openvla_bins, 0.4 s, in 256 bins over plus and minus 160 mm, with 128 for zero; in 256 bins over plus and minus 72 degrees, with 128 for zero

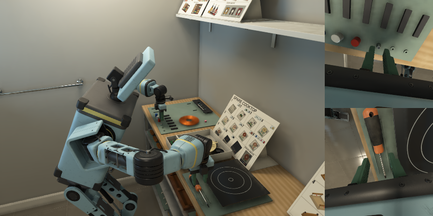R 171 337 1120, 3 88 47, 96 -16 24, 44. L -5 73 1739, 4 91 42, 28 39 -88, 20. Base. Camera 855, -4 -91 -42

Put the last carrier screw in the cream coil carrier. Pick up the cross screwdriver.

128 136 136 128 129 128 101 126 138 132 128 128 128 53 128 128 128
